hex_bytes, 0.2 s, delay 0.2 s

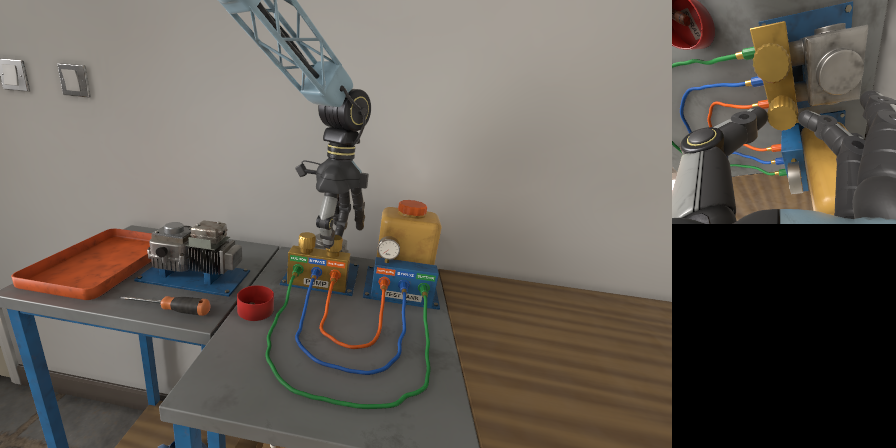R 21 312 762, 0 100 0, 38 0 93, 38, tips 0 -33 175, 30 98 175, 0 28 177, -30 98 175. Camera 457, 3 35 94, 100 -8 0

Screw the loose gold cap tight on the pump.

8087FC7C681680F38EB658008008008008C178C8008008008008B5798
